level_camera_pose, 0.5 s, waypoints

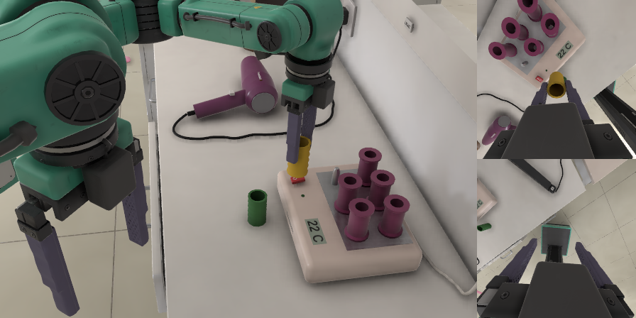R -119 369 306, 0 100 0, -53 0 -85, 80. L 101 537 689, -1 100 -1, -56 -1 -83, 35. Camera 721, 0 63 78, 100 0 0
R470592327500600500447500415080 L525634422499600499444499417035

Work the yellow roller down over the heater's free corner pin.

L546637438500600500444500417032
